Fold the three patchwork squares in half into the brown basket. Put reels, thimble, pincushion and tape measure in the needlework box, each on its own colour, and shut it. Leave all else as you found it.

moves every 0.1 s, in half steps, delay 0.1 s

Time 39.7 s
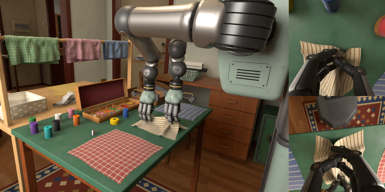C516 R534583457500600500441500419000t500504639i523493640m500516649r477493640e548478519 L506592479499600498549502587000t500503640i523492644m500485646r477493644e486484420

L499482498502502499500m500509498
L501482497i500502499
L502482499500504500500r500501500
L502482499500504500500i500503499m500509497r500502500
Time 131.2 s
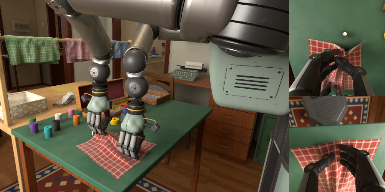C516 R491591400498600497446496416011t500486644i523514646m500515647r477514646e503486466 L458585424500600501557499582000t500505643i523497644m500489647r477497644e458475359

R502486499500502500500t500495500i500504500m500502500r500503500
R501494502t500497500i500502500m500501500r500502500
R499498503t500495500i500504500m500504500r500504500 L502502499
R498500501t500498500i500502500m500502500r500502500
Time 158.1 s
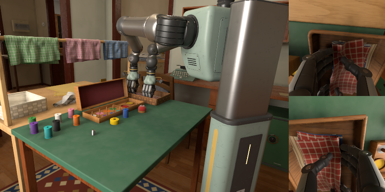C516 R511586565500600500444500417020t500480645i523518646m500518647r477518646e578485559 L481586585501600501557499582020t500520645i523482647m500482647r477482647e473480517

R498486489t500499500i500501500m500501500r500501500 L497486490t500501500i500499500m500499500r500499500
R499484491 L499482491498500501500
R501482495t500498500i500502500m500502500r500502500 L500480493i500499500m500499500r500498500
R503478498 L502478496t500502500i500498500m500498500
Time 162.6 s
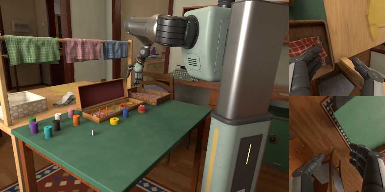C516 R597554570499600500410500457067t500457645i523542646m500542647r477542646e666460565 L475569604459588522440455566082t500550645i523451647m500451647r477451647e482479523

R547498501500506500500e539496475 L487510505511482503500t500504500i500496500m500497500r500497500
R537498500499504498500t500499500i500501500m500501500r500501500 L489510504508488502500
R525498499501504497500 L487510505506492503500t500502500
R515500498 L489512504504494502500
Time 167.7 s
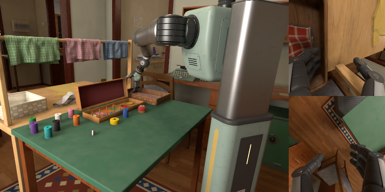C516 R609553570500600500407500463069t500456645i523543646m500543647r477543646e678461559 L471584612452584524432447551088t500554645i523447646m500448647r477447647e494494528

L506506503
L505506504
L505506504
L505506504
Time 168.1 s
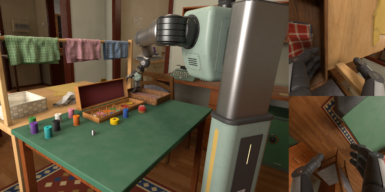C516 R609553570500600500407500463069t500456645i523543646m500543647r477543646e678461559 L472584613452584524432447551088t500554645i523447646m500448647r477447647e496495529

hold
hold
Lr500494499
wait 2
L501500497
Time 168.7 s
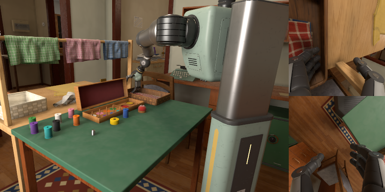C516 R609553570500600500407500463069t500456645i523543646m500543647r477543646e678461559 L472584614452584524432447551088t500554645i523447646m500448647r477447646e498496529

L501494497
L501482495
L500470493t500501499i500499500m500498499r500498500
L502458492500500500500t500501500r500503501
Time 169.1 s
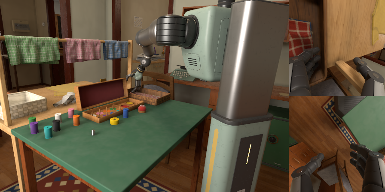C516 R609553570500600500407500463069t500456645i523543646m500543647r477543646e678461559 L473582614451584524432447551088t500554645i523447646m500448647r477442646e497494529

L507452489500500496500t500502500i500498501m500497500r500503501
L518444483498500489500t500504500i500496500m500496500r500501500
L524440474495500484500t500502500i500498500m500499500r500501500
L531450470493500483500t500505500i500496500m500496500r500497500
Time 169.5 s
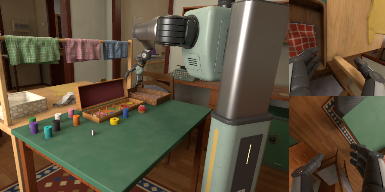C516 R609553570500600500407500463069t500456645i523543646m500543647r477543646e678461559 L476571612456587523430451551095t500557645i523444647m500444647r477444647e492487528

L537466467492498482500t500502500i500499500m500499500r500499500e492464493
L543478463490498478500t500504500i500496500m500496500r500496500e494464494
L547480461489500476500t500501500i500499500m500499500r500499500e497460495
L553484456488500475500t500504500i500496500m500496500r500496500e496462493
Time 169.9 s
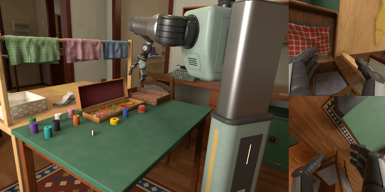C516 R609553570500600500407500463069t500456645i523543646m500543647r477543646e678461559 L485563605469594517423465553100t500560645i523441647m500442647r477442647e488478525

L560486452486500476500t500501500i500499500m500499500r500499500e497462490
L565490449484500472500t500504500i500496500m500496500r500496500e499464491
L567494448483500471500t500501500i500499500m500499500r500499500e498472492
L558498453486500476500t500504500i500496500m500496500r500496500e493484492
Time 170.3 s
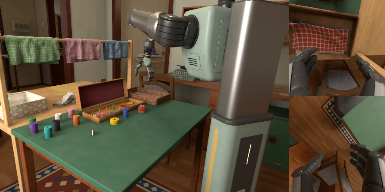C516 R609553570500600500407500463069t500456645i523543646m500543647r477543646e678461559 L499561595488599507418486556106t500563645i523439647m500439647r477439647e486469522

L543500466490500483500t500507500i500494500m500494500r500493500e498490497
L523502480493500488500r500494500e502496499
L507502492
Lm500499500
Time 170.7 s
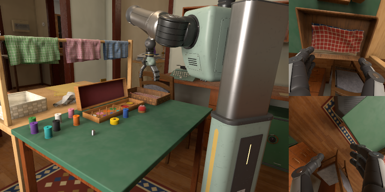C516 R609553570500600500407500463069t500456645i523543646m500543647r477543646e678461559 L507560589499600500417499556118t500569645i523433647m500433647r477432647e484466521

hold
L498504497i500499500m500499500
L497520495t500501500r500499500
L494540494i500499500m500499500
L491562492499500498500t500502500i500498500m500498500r500498500
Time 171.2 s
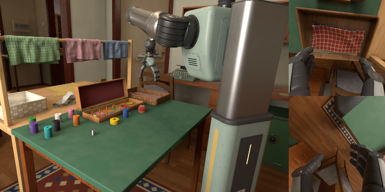C516 R609553570500600500407500463069t500456645i523543646m500543647r477543646e678461559 L507562589499600500417499556121t500570645i523431647m500431647r477432647e484467521

L488572491
L490572490t500503500i500498500m500498500r500498500
L492560493t500502500
L494548494r500499500
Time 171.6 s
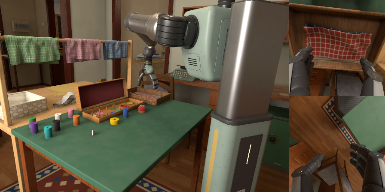C516 R609553570500600500407500463069t500456645i523543646m500543647r477543646e678461559 L505576588500600499417500556126t500572645i523429647m500429647r477429647e482476522

L498540497
L499532498499500498500
L499528498
L498522497
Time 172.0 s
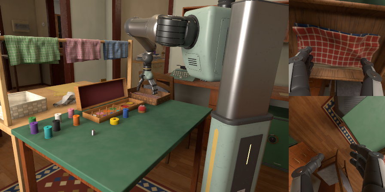C516 R609553570500600500407500463069t500456645i523543646m500543647r477543646e678461559 L504586587501600499417501556126t500574645i523428647m500428647r477428646e483483523

L500518496
L499510498
L499506498
hold
